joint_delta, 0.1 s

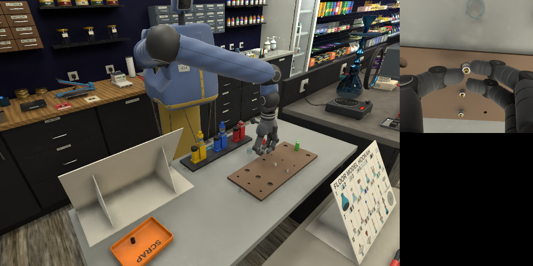R joints 103 10 -113 98 -68 10 74, 726 88 50, 0 0 -100, -22 97 0, 4, tips 0 -15 158, 15 14 160, -15 10 159. Torso joints 688. Base. Camera 1379 -538 640, -80 37 -48, 44 89 -5

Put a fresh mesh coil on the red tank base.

R515505515553492501545498t500501499i500498499m500501500 B500500500
